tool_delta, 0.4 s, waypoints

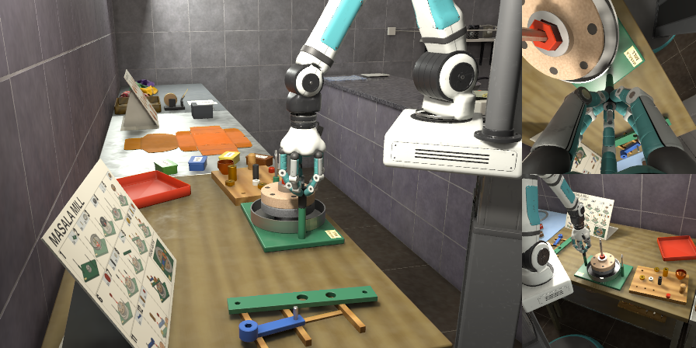R 93 380 1097, 0 100 0, 15 0 -99, 14, tips 0 -14 146, 15 -4 146, 9 13 146, -9 12 146, -14 -4 147. Base. Camera 1375, 0 30 95, 100 1 0

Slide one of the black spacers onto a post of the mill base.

R500500499500500500511t500492500i506498500m504505500r496506500l493498500
